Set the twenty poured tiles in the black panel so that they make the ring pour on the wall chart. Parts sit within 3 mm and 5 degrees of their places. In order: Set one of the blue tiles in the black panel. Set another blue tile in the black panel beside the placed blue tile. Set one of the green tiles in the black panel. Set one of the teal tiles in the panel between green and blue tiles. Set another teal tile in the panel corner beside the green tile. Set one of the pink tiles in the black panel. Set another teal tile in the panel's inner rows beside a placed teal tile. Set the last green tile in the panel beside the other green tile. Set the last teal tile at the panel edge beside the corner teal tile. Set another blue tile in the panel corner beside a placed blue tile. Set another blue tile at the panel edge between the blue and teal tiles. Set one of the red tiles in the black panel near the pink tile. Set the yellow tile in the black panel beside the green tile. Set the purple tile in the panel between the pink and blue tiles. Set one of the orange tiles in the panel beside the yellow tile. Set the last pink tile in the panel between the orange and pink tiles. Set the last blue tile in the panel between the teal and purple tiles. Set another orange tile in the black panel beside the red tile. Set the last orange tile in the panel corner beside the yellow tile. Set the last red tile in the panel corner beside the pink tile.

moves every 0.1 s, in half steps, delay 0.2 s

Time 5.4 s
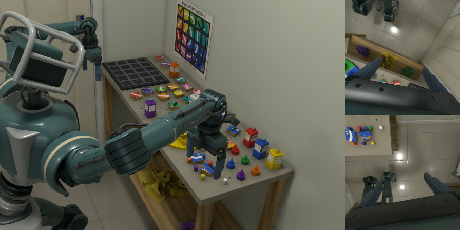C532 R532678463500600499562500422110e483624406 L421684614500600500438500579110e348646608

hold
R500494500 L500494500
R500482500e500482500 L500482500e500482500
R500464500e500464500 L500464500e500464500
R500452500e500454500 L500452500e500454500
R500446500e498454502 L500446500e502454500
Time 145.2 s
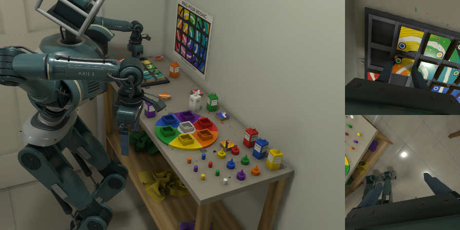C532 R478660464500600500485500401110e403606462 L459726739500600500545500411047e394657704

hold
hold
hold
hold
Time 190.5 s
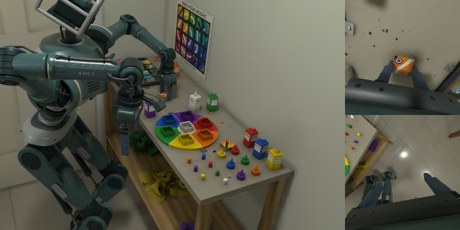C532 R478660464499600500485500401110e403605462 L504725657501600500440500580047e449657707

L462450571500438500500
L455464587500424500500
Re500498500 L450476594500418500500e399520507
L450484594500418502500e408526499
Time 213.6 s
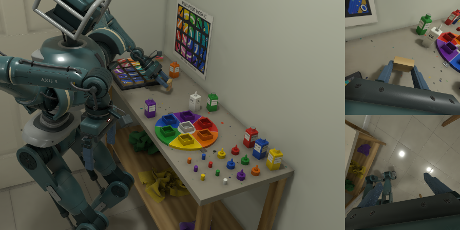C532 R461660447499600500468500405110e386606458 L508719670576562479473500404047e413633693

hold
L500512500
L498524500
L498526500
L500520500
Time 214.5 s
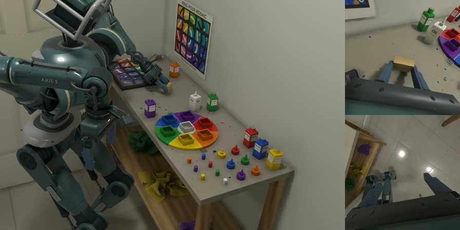C532 R461660447499600500468500405110e386606458 L508724670576562479473500404047e419634695

hold
hold
hold
L500496500
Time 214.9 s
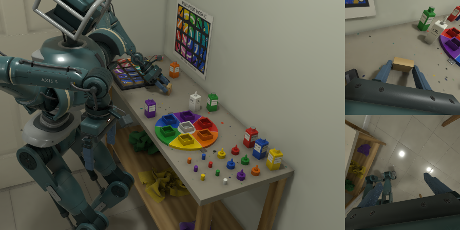C532 R461660447499600500468500405110e386606458 L508725670576562479473500404063e419634695

L500486500
L500474500
L500462500e475480487
L500454500e480470484
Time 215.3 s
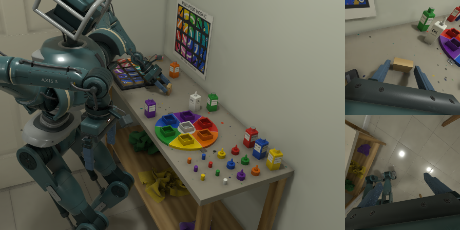C532 R461660447499600500468500405110e386606458 L508723670576562479473500404064e417633694

L500460498
L500472498
Le505482493
L502496500e505492497
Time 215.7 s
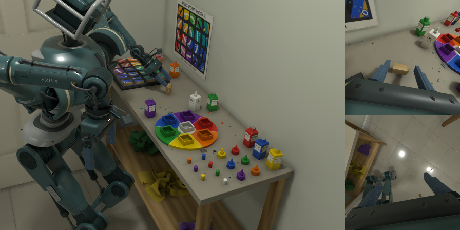C532 R461660447500600500468500405110e386605457 L508714670576562480474501404064e414627691

Le502498500
Le500500500
Le500500500
Le500500500
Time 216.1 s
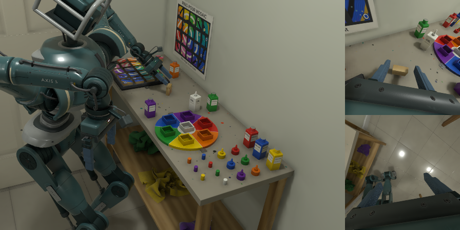C532 R461660447499600500468500405110e386606457 L508713670576562480474501404064e414626690

L500500502
L505498513500494500500e500500500
L511494524498486500500e506494499
L511494524498480500500e545458493
L508496521500476500500e577436488
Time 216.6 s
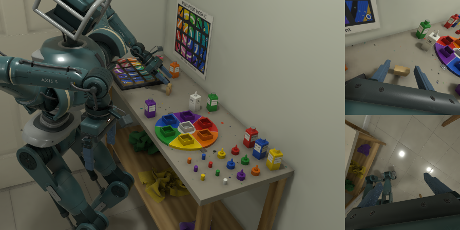C532 R461660447499600500468500405110e386606458 L509713672577562483478500402064e415625690

L508498519502472502500e581442485
L508498521502470500500
L508500519500470500500
L508498521500464500500
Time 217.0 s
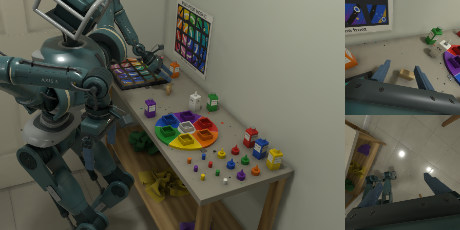C532 R461660447500600500468500405110e386606458 L511712676578562498497500400064e430614687

L511496522498448502500
L510496527498434502500
L507500525498426502500e592494483
L503500522498422502500e601498477
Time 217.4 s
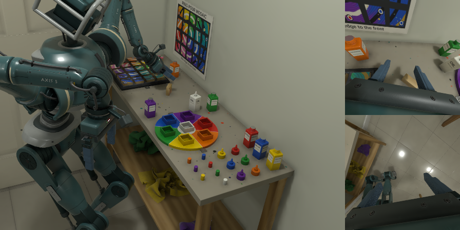C532 R461660447499600500468500405110e386606458 L513711681573563525533500406064e445609684

L500500518500422502500e587512484
L499500515500418502500e564536505
L499502513498412500500e552558522
L495502507496408501500e547574527
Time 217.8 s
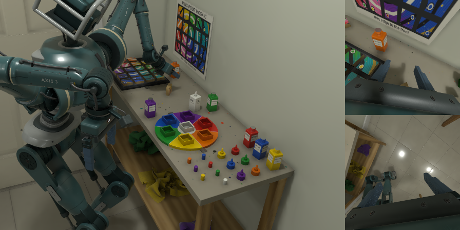C532 R461660447499600500468500405110e386606458 L514711685546565561580500439064e463612682

L492502500496406501500
L491500494496404499500e541590522
L490502492498404498500e547564502
L491502486498404498500e557514472
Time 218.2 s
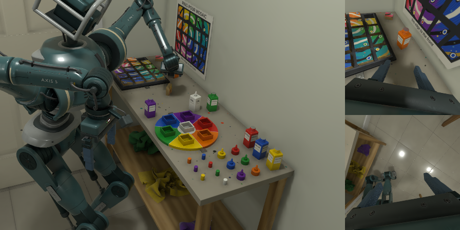C532 R461660447499600500468500405110e386606458 L513712685497567574600500504064e472630687

L493502475498406498500e560492457
L497504466497406496500e548500465
L496506462497408496500
L495508456499418496500
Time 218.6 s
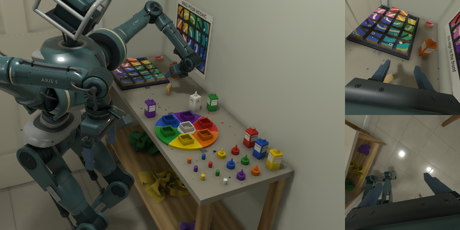C532 R461660447500600500468500405110e386605457 L511712680450569553572500569064e484632681

L496508454499432496500
L495508458500454498500
L495506468500478498500
L496504482500492500500
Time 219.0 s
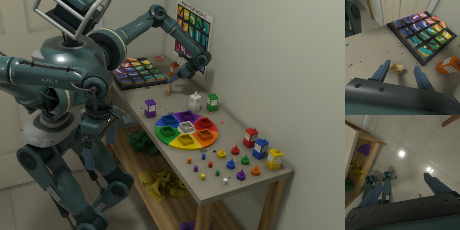C532 R461660447499600500468500405110e386606457 L510714671432570521530500596064e487636679

hold
hold
hold
hold
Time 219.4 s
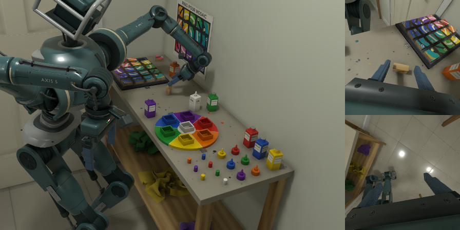C532 R461660447499600500468500405110e386606457 L510714669431570519526500597064e488636679

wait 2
L502522500
L504542499
L502544500
L500534500
L500522500500500498500
